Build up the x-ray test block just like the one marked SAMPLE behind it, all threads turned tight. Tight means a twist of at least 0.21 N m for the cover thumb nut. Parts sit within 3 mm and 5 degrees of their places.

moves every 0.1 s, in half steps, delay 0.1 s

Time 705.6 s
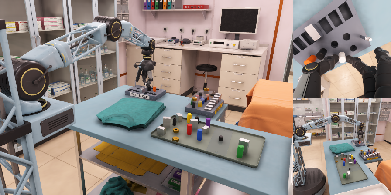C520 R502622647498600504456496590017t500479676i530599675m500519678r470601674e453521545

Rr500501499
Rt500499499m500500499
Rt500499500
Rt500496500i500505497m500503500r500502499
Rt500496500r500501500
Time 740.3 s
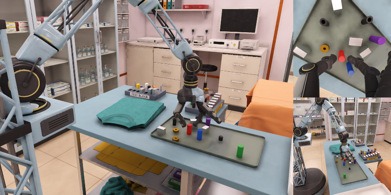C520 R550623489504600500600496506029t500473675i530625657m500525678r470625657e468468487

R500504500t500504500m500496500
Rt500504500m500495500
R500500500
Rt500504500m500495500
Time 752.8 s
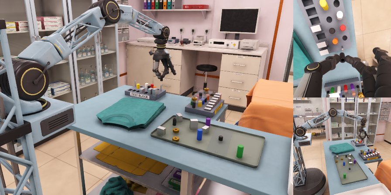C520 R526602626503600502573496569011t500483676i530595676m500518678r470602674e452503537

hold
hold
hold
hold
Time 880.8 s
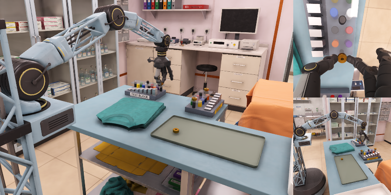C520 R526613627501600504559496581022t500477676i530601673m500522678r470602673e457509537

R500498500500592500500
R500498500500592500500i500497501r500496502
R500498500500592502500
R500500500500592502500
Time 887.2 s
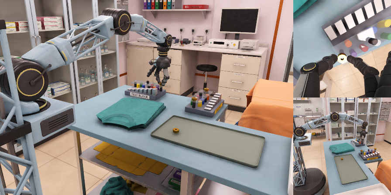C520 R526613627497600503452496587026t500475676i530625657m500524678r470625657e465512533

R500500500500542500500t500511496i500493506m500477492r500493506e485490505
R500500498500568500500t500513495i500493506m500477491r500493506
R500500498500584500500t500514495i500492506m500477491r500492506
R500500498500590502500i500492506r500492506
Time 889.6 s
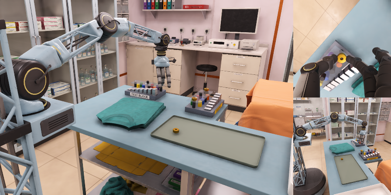C520 R526613627502600496509496400022t500475676i530594676m500521678r470595676e446520548

R502500500500584502500
R502500500500572502500
R502500500500552500500t500509497m500487496
R502500500500528500500t500501500m500498500
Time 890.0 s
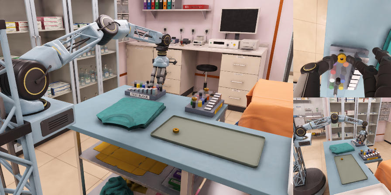C520 R526613627499600496455496411022t500475676i530594676m500521678r470595676e447523548

Rt500499500m500501500
Rt500499500
Rt500499500
Rt500499500m500500499
Rt500495500i500504498m500504500r500504498
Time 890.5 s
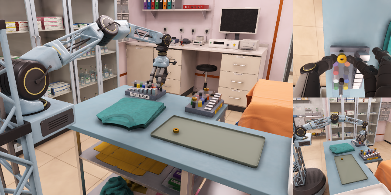C520 R526613627499600496449496414026t500473676i530594676m500523678r470595676e447524548

Rt500493500i500516492m500507500r500515492
Rt500495500i500518490r500517491
Rt500499500i500521487m500503500r500516490
R498498500500492500500i500516489r500514490
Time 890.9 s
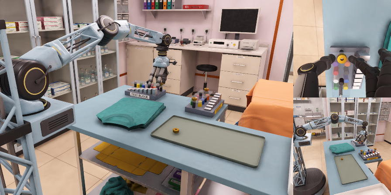C520 R526613627499600496449496414038t500468676i530609668m500529678r470610668e447524548

R498498500500472500500i500511492r500512491
R500498500500450500500i500506495r500509493
R500498498500430498500
R500498498500416498500e490484500
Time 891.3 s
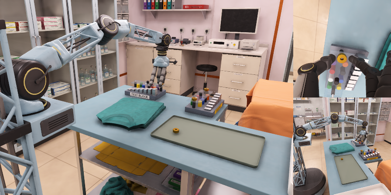C520 R526613627500600495471496404037t500469676i530623658m500529678r470623658e447523548

R498498500500412498500r500501499
R498500500500412500500
R500500500500412500500
R500498498500410500500
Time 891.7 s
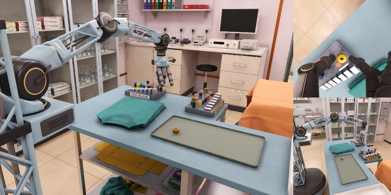C520 R526613627503600496532496405037t500469676i530624657m500529678r470624657e446520548

R498498498500410498500
R498500500502412498500
R498500498500412500500
R500498498500412500500
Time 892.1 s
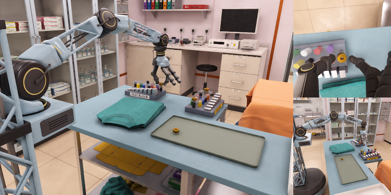C520 R526613627504600499581496442037t500469676i530624657m500529678r470624657e447515546

R502500498500412500500
R500500500502410500500
R500498500500408498500
R502498498500408498500
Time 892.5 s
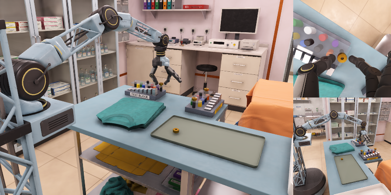C520 R526613627504600502600496502037t500469676i530624657m500529678r470624657e450512543

R498498500500408500500e514492488
R502500500500410500500
R500500500500408500500
R500498500502408500500
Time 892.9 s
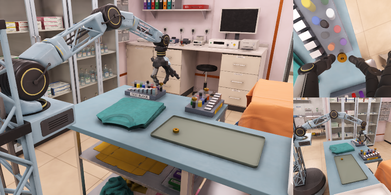C520 R526613627503600503579496562037t500469676i530624657m500529678r470624657e453509540

R502500500502408500500
R502500500500408498500
R500502500500408498500
R500500500500410500500
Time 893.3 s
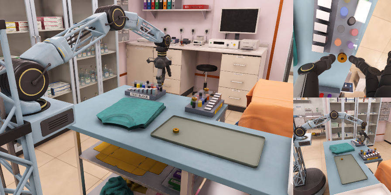C520 R526613627500600504525496597037t500469676i530624657m500529678r470624657e458509537

R502500498500410500500
R502502500500416500500t500504500m500496500
R500500500500430500500t500505500m500495500
R500500500500454500500t500505500m500495500
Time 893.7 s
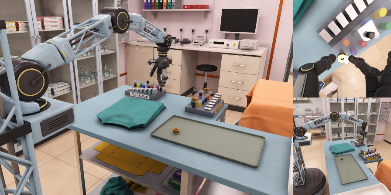C520 R526614627497600504465496593034t500470676i530624657m500528678r470624657e463511534

R500500500500478500500t500505500m500495500
Rt500505500m500495500
Rt500505500m500495500
Rt500505498i500498501m500492497r500498501
R500500500500504500500t500509496i500493506m500484494r500493506
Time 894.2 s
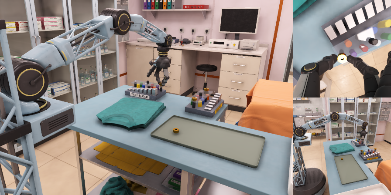C520 R526614627497600503451496587025t500475676i530624657m500523679r470624657e464512534

R500500500500522500500t500514494i500493506m500478490r500493506
R500500500500544500500i500492506m500479491r500492506
R500498498500568500500t500514495i500492506m500478491r500492506
R500498498500582500500i500492506r500492506
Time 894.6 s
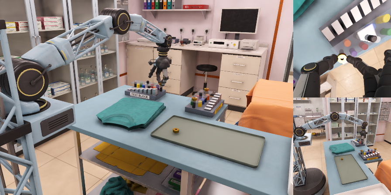C520 R526614627497600503464496593022t500476675i530617663m500522678r470617663e463512534

R500498498500590500500i500492505r500492505
R500498498500592502500i500492505r500492505
R500498500500592502500i500492505r500492505
R500498500500592500500i500492505r500492505
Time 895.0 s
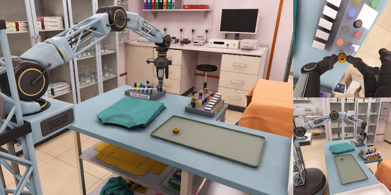C520 R526614627500600504524496597022t500476675i530607670m500522678r470607670e459509536

R500498500500592500500i500492504r500492504
R500498498500592500500
R500500498500592502500
R500500500500592502500i500497501r500497501
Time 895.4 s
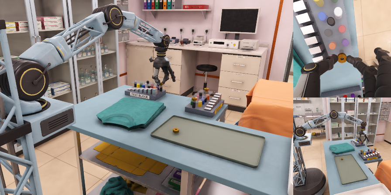C520 R526614627502600504578496563022t500476675i530598675m500522678r470598675e454509539

R500500500500592500500
R500500500500592500500
R500500500500592500500e477516520
R500500500500592502500
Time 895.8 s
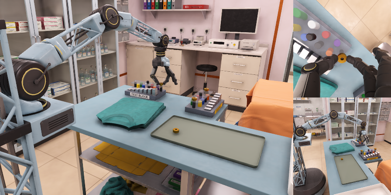C520 R526614627504600502600496503022t500476675i530595676m500522678r470595676e450511542

R500500498498592502500
R502500498498592502500
R502500500500590500500
R502498498500590500500
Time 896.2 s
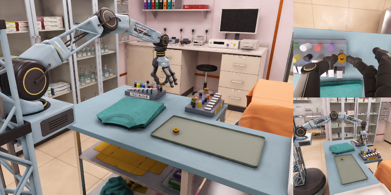C520 R526614627504600498576496436022t500476676i530595676m500521677r470595676e447516546

R502498498500590500500
R502500500500588502500
R502500500500588502500
R502500500500588502500
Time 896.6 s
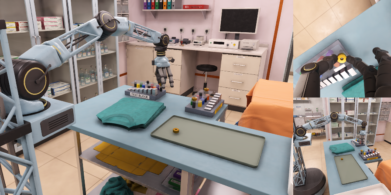C520 R526614627503600497531496405022t500476676i530595676m500521677r470595676e446519547

R502500500498590500500
R502498498498584500500
R502500498500570500500
R502498498500552502500t500509497m500487496
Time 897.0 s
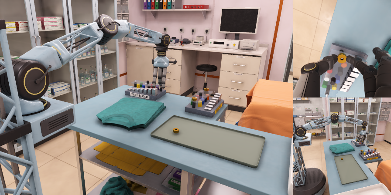C520 R526614627500600495471495405022t500476676i530595676m500521677r470595676e447523548

R502498498500528500500t500502500m500498500
Rt500499500m500501500
hold
Rt500499499m500500499
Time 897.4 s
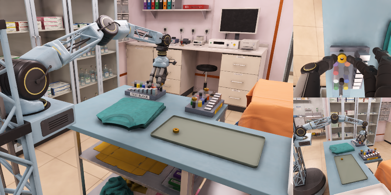C520 R526613627499600496448496414025t500474676i530595676m500523678r470595676e447524549

Rm500501499
Rt500496500m500504500
Rt500495500i500513493m500506500r500513493
Ri500517491r500517491
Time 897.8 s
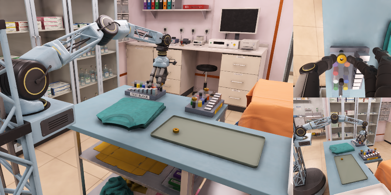C520 R526614627499600495449496414028t500472676i530595676m500524677r470595676e447524548

Rt500498500i500517490r500517490
R500500502500492500500i500515490r500515489
R500498502500474500500i500513490r500513490
R500498500500450500500i500510492
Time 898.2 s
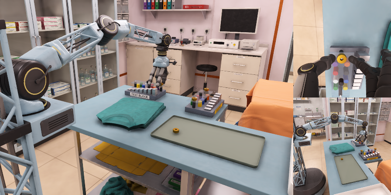C520 R526613627499600495450496413037t500469676i530614665m500529678r470614665e447524548

R498498498500428500500i500506495r500505496e508476488
R498498498500416500500r500503498e513470484
R498498500502412500500
R500500498500410498500r500501499
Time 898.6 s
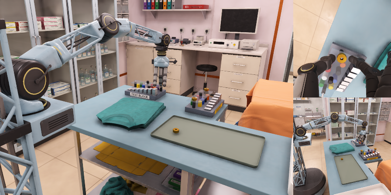C520 R526613627501600496493496400037t500469676i530624657m500529678r470624658e449520547

R498500502500410498500
R498498500500410498500
R500500498500410500500
R500500498500410500500r500503497
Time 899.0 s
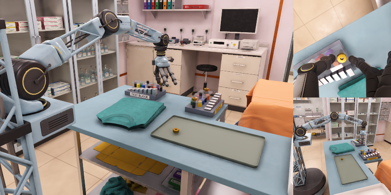C520 R526613627504600497554495416037t500469676i530624657m500529678r470621660e449516545

R500500498500410500500m500500501r500503497
R498502500502410500500
R498500500502410500500r500503497
R502498500500412498500r500503497
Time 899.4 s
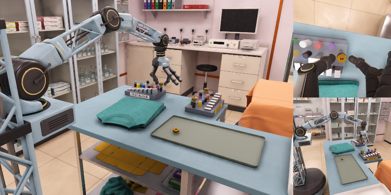C520 R526614627504600500593496465037t500469676i530624657m500529678r470619662e451512542

R502500498500416498500r500503497
R498502498500430500500r500503497
R500500498500450500500r500503497
R502498500500474500500
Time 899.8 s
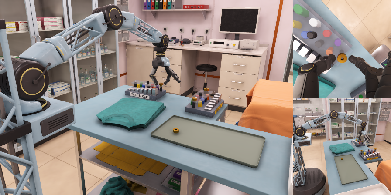C520 R526614627504600502598496522037t500469676i530624657m500529678r470617663e455509539

Rr500505496
hold
Rr500505496
Rt500501500m500498500r500506495
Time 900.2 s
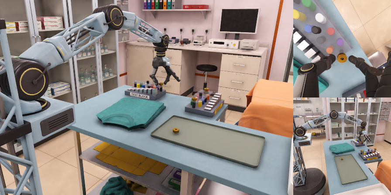C520 R526614627503600502594496533037t500469676i530624657m500529678r470619662e455509538

Rt500504500m500495500
Rt500505500m500494500
Rt500505500m500494500
Rt500505500m500494500
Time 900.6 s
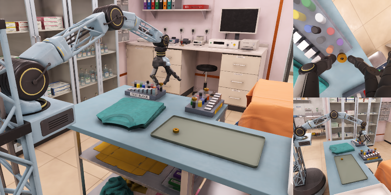C520 R526614627503600503594496533030t500471676i530624657m500525678r470623659e455509538

Rt500505500m500499499
Rt500506498i500498501m500489496r500501499
Rt500514495i500493506m500476490r500497502
Rt500522491i500493506m500464483r500493505
R500498500500516500500t500522491i500492506m500464483r500492507
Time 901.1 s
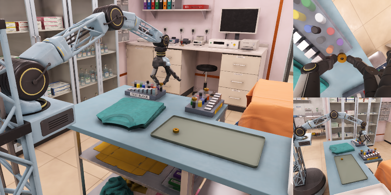C520 R526614627503600502594496533023t500475676i530621660m500522678r470619662e455509538

R498498500500538500500t500523490i500492506r500494504
R498498500500562500500i500492506r500496502
R498498500500578500500i500492505r500496503
R498498502500588500500i500492505r500492505
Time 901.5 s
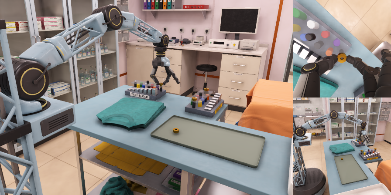C520 R526614627504600501600496495022t500476675i530610668m500521678r470610669e453510540

R500500502500592502500i500492505
R500500500500590502500i500492505r500497501
R500498500500578500500i500492504r500498501
R500498500500564500500i500495502r500497502
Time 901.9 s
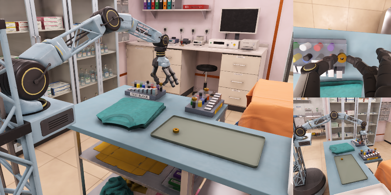C520 R526614627504600499582496443022t500476675i530601674m500521678r470603673e451513543

R502498502500550500500i500497501r500495503
R502498502500542500500i500497501r500497501
R502498500500538500500
R502498500500536500500r500499500
